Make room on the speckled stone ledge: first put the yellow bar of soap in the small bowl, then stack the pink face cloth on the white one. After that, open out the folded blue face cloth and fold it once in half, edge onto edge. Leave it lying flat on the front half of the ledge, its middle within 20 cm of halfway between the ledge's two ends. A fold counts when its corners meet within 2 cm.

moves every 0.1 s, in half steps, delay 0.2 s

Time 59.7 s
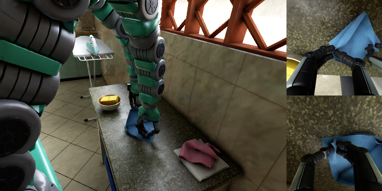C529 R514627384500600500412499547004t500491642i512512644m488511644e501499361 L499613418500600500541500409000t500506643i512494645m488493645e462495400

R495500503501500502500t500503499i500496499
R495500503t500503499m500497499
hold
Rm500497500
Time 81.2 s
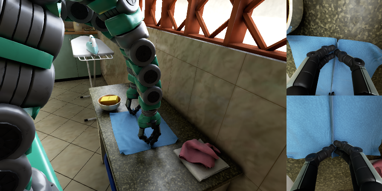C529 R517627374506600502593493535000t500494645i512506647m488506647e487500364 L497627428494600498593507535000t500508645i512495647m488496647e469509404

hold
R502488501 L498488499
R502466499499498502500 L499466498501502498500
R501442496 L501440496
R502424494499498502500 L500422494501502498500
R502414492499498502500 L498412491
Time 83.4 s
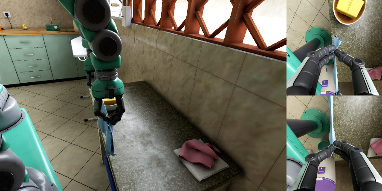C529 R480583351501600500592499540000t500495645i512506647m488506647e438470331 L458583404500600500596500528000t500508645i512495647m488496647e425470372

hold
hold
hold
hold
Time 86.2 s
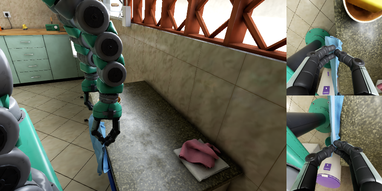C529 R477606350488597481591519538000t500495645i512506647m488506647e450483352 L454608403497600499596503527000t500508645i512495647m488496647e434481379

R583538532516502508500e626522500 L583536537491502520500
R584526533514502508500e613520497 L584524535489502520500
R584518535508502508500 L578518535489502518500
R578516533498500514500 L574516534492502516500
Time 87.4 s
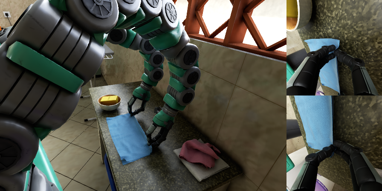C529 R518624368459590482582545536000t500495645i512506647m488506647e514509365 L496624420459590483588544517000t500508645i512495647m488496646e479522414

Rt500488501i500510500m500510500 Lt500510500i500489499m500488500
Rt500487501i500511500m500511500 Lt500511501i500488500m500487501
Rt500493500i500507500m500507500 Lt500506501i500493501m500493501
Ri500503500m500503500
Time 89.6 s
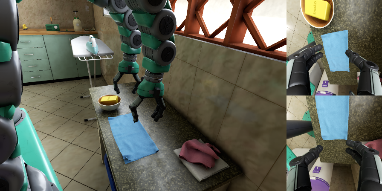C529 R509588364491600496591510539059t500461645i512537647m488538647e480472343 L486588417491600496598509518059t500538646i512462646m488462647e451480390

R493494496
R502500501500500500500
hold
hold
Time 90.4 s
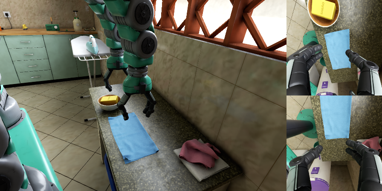C529 R502584361500600501590500544060t500461645i512537647m488538647e469468335 L480583414500600500598500518059t500539646i512462646m488462647e441474384

R491538504506464502500
R489538503505464503500
R491538504508464502500
R491538504508464502500
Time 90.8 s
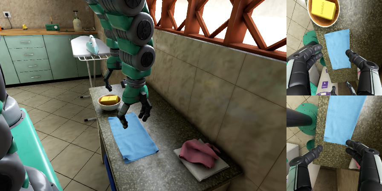C529 R500593362498600505575499566060t500461645i512537647m488538647e477471333 L480583414500600500598500518059t500539646i512462646m488462647e441474384

R491536504506464502500
R493536504506464502500
R491538504506464502500
R491538504506464502500
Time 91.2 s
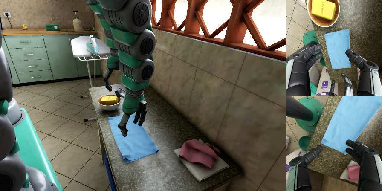C529 R498601363494600508554496584060t500461645i512537647m488538647e485476332 L480583414500600500598500518059t500539646i512462646m488462647e441474384

R493538504508464502500
R493538502508464502500
R493538502506464502500
R495538503506464502500
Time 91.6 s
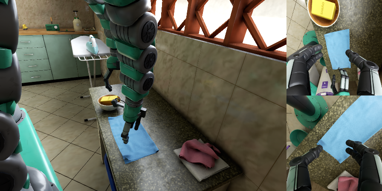C529 R496609365490599511529493595060t500461645i512537647m488538647e494483332 L480583414500600500598500518059t500539646i512462646m488462647e441474384

R497536503508464502500
R498536501506466502500
R498538499504478501500
R498538499502490501500
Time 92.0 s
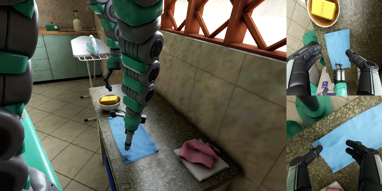C529 R495618365485598512502488599060t500461645i512537647m488538647e502491333 L480583414500600500598500518059t500539646i512462646m488462647e441474384

R498524493
R497510487
R498502485
R498500483
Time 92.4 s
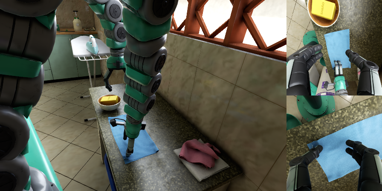C529 R494625365483598512491487599060t500461645i512537647m488538647e507497335 L480583414500600500598500518059t500539646i512462646m488462647e441474384

R498500483
R498502483
R498502485498500501500
R497502487495500503500
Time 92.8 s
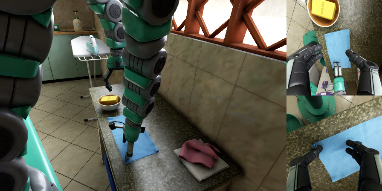C529 R494625361484598512491486599060t500461645i512537647m488538647e507497333 L480583414500600500598500518059t500539646i512462646m488462647e441474384

R497504487495500503500
R499504489495500503500
R500502494
hold
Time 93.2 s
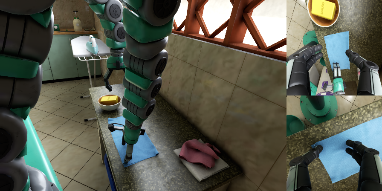C529 R494626358482598510491489599059t500461645i512537647m488538647e507497332 L480583414500600500598500518059t500539646i512462646m488462647e441474384

Rt500499501
hold
Rt500498501
hold
R500498500t500498500
R501480498502500499500
R502458499505500497500
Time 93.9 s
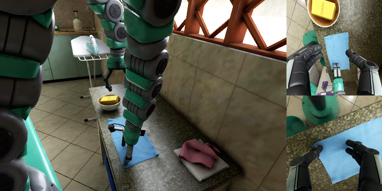C529 R493626357482598508491490599059t500461646i512537647m488538647e508497332 L480583414500600500598500518059t500539646i512462646m488462647e441474384

R511440497502500492500t500501500
R520430495497500487500
R527428493491498485500
R531432492490498485500
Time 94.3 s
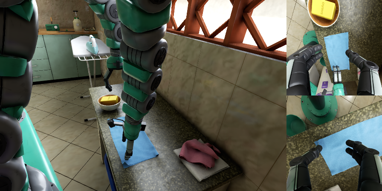C529 R495618357485598510491489599061t500460646i512537647m488538647e503490327 L480583414500600500598500518059t500539646i512462646m488462647e441474384

R529446493488500484500
R524458496490500485500
R513478497492498492500
hold
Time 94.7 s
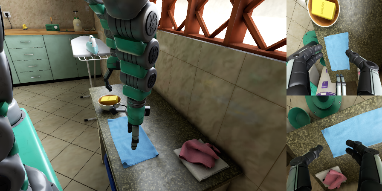C529 R501603355496600503490496599060t500461646i512537647m488538647e490478325 L480583414500600500598500518059t500539646i512462646m488462647e441474384

hold
hold
hold
hold
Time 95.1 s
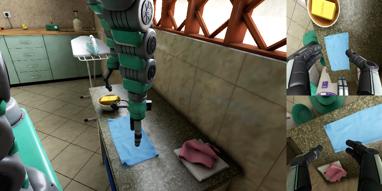C529 R503600355500600500489500599060t500461646i512537647m488538647e487476327 L480583414500600500598500518059t500539646i512462646m488462647e441474384

R486520507505502505500 L506536485
R470538513508502510500 L512572470
R465546516510500511500 L514588464
R467548516511500511500 L516588465500500500500
R473550516511502511500 L513590466
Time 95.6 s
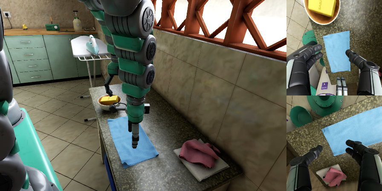C529 R499605356496600503490497599060t500461646i512537647m488538647e490479328 L481591411500600500598500518059t500539646i512462646m488462647e444478383

R477550510509502513500 L512588470500500500500
R481550508509502513500 L508588477
R489544503509502513500 L507586483500500500500
R496536501 L504570491
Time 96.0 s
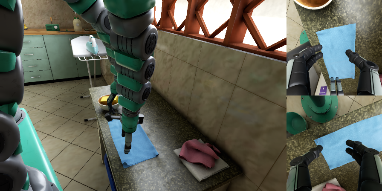C529 R493616359488599510491489599060t500461646i512537647m488538647e498488330 L484611403499600500598501518059t500539646i512462646m488462647e454490381

R500528500501500504500 L501552496
R502516494 L500526500
R503506490498500501500
R501502488495500503500 Lt500501500
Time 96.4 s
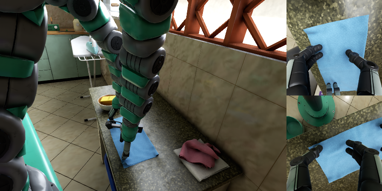C529 R491624360482597513492485599060t500461646i512537647m488538647e507496330 L485626401498600499598502518059t500539646i512462646m488462647e462501383

R501502488495500503500 L498502499
R503502488497500503500 Lm500501500
R503502490497500503500 Lt500501500
R503504490495500503500 Lt500501500
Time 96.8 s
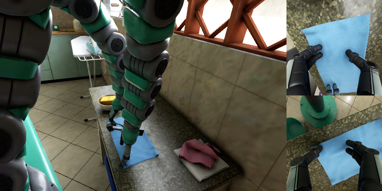C529 R492625357480597511493488599060t500461646i512537647m488538647e508497329 L485627401499600500598501518060t500538646i512462646m488462647e462501383

R501504490 Li500501501
R501502490498500501500 Lt500501500
R503502490498500501500
R502502492497500503500 Lt500501500
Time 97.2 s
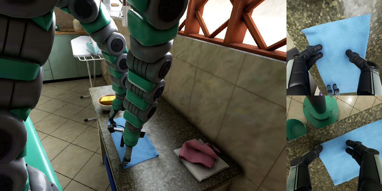C529 R492625355478597509493490599059t500461646i512537647m488538647e510498329 L485627401499600500598501518060t500539646i512462646m488462647e462501383

R500502492t500498500
hold
hold
Lm500500499
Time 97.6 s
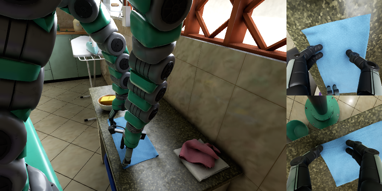C529 R492626353476597507493491599059t500462646i512537647m488538647e511499328 L485627401499600500598501518060t500539645i512462647m488462647e462501383

Li500499500
hold
Rt500499499 Lm500499500
hold
Lm500500501
Rt500499500
hold
hold
hold
Rt500499501
Lm500499500
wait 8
R500498500
R502478501502500499500
R504456499503500495500 L500498500
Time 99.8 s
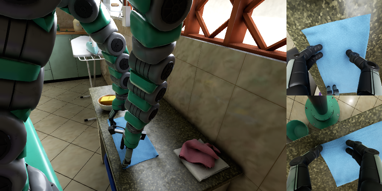C529 R492626353476597507493491599060t500461646i512537647m488538647e511499328 L485627401499600500598501518060t500539645i512462647m488462646e462501383

R514440502506498487500t500501500 L499476502
R522430504503498480500 L498450501t500499500
R528428503497498479500 L497430505t500499500e465448491
R532432504491498481500 L496420509500500500500
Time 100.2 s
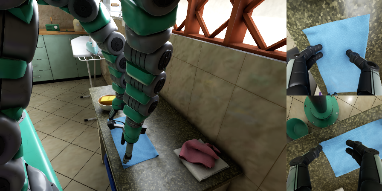C529 R494617353481598509492489599061t500460646i512537647m488538647e505491323 L485625401499600500598501518061t500540645i512462647m488462647e461500382

R532448504486498484500 L494416515
R527460507488498484500 L495414519
R514478504490500489500 L493418519500500500500
L493424519
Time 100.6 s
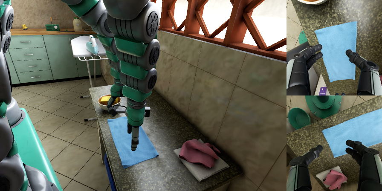C529 R501603354496600504489496599060t500461646i512537647m488538647e491478324 L484608403500600500598500518060t500539645i512462647m488462647e453488380

L493452513
hold
hold
hold
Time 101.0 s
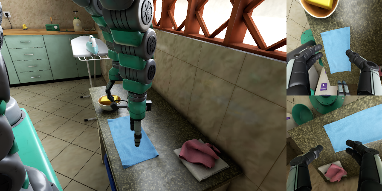C529 R503600354500600500489500599060t500461646i512537647m488538647e487476327 L482593407500600500598500518060t500539645i512462647m488462647e446479379

hold
L462500513t500503500i500498500m500497500
L421500527t500509500i500492500m500492500
L403500530t500514500i500487500m500487500
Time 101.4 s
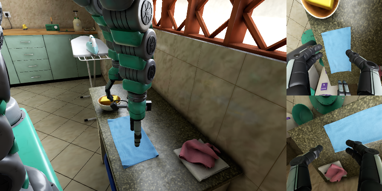C529 R503600354500600500489500599060t500461646i512537647m488538647e487476327 L482593407500600500598500518060t500539645i512462647m488462647e446479379

L407498531t500517500i500483500m500484500e436478531
L408506536m500487500
L411510539
L417518548
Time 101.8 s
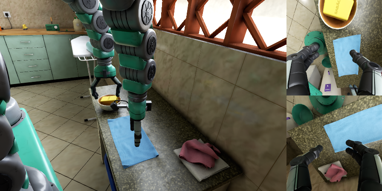C529 R503601354500600500489500599060t500461646i512537647m488538647e487476327 L463593413500600500598500518086t500552646i512449647m488449647e433475385

L423524556
L428534560
L440538561
L453532552
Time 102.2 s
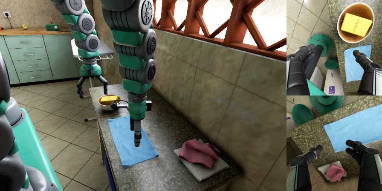C529 R503601354500600500489500599060t500461646i512537647m488538647e487476327 L445597423500600499598500518099t500559646i512443647m488442647e423474396

L467522539
L484510523
hold
L500500500
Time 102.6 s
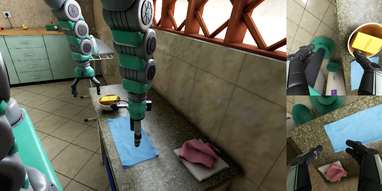C529 R503601354500600500489500599060t500461646i512537647m488538647e487476327 L434604434500600499598500518099t500559646i512443647m488442647e419478409

hold
hold
L493504488489492493500
L483510477477484484500
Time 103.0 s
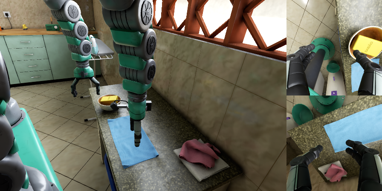C529 R503601354500600500489500599060t500461646i512537647m488538647e487476327 L434604435500600500598500518099t500559646i512443647m488442647e419478409

L480514472474482481500
L485516471474482483500e419518574
L488518474473482485500
L494520478471482486500
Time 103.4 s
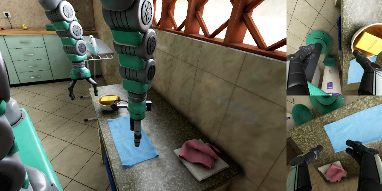C529 R503601354500600500489500599060t500461646i512537647m488538647e487476327 L431606431510599488596494527099t500559646i512443647m488442647e408479419

L497524479470482488500
L499526479470482490500
L501528482470480490500
L502530484470480490500
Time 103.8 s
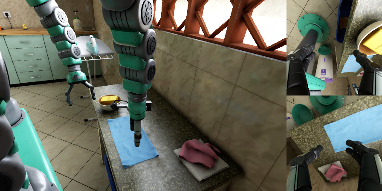C529 R503601354500600500489500599060t500461646i512537647m488538647e487476327 L430610425523592469590492542099t500559646i512443647m488442647e394487435

L504526486472480490500
L505522489474480489500
L503520490474478487500
L502514494477478486500
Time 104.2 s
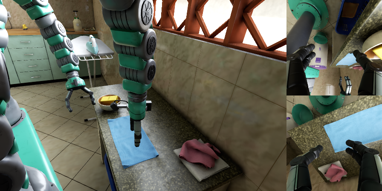C529 R503601354500600500489500599060t500461646i512537647m488538647e487476327 L431616420535582454583497556099t500559646i512443647m488442647e383500450

L501508498486488492500
L500502500495496497500
hold
hold
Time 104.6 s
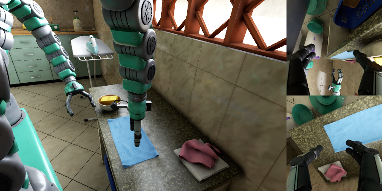C529 R503601354500600500489500599060t500461646i512537647m488538647e487476327 L432619419548570447574500567099t500559646i512443647m488442647e371513459

hold
R501504521500494500500t500495500i500506500m500505500
R500508539500488500500t500489500i500511500m500511500
R498508545500488500500t500484500i500516500m500516500
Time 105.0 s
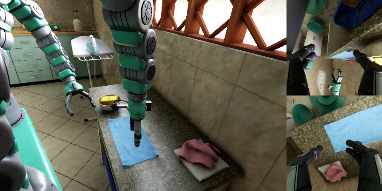C529 R503600354500600500489500599060t500461646i512537647m488538647e487476327 L432619419549569447574500568099t500559646i512443647m488442647e370513459

R500508546502488501500t500482500i500518500m500518500
R500508546502488501500t500482500i500518500m500518500
R498510545502488501500t500488499
R499514543500488500500m500506499
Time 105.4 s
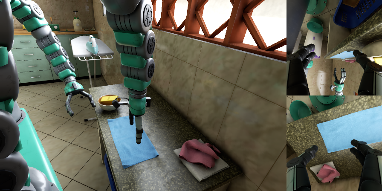C529 R503602363500600500481500598091t500445646i512553647m488553647e489478334 L432619419549570447574500568099t500559646i512443647m488442647e370513459

R499518543500488500500
R499518543502486501500
R500520539502488499500
R500526537501488498500
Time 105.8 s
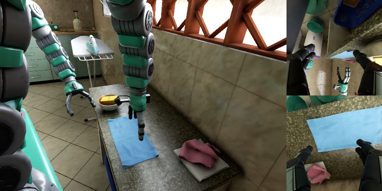C529 R502605373500600499472500596114t500434645i512565647m488565647e491482343 L432619419549570447574500568099t500559646i512443647m488442647e370513459

R499530535500488500500
R500532533502490501500
R501534529
R500534525
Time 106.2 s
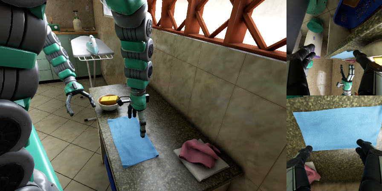C529 R502611382500600500463500593115t500433645i512565647m488565646e492487351 L432619419549570447574500568099t500559646i512443647m488442647e370513459

R500532523
R502524517
R501518511
R500510506
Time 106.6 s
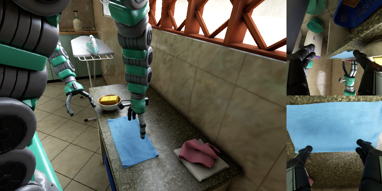C529 R502618387499600500461500592115t500433645i512565647m488565646e494493358 L432619419549570447574500568099t500559646i512443647m488442647e370513459

hold
hold
hold
hold
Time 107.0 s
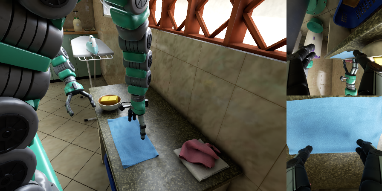C529 R503621389500600501461499592115t500433645i512565647m488565646e494495361 L432619419549570447574500568099t500559646i512443647m488442647e370513459

R500512500
R500526500
R499532498
R498528499
R486516496
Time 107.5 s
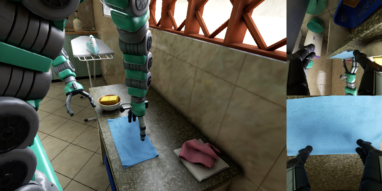C529 R503623389500600500461499592115t500433645i512565647m488565646e495497362 L432619419549570447574500568099t500559646i512443647m488442647e370513459

R474504489
R460502481
R446502476
R443502475t500501501
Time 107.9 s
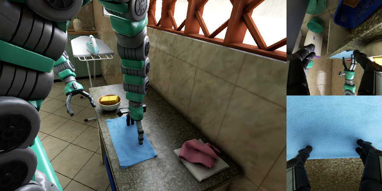C529 R500627388500600501461499592115t500433645i512565647m488565646e493499364 L432619419549570447574500568099t500559646i512443647m488442647e370513459

R444502477
R443502475
R443502475
R446502476
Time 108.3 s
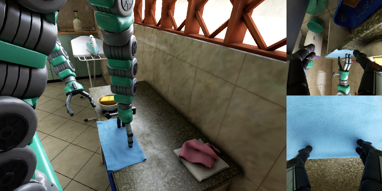C529 R488627383500600501461499592116t500433645i512565647m488565646e484497363 L432619419549570447574500568099t500559646i512443647m488442647e371513459

R448502478
R456502480
R469502486
R483502493
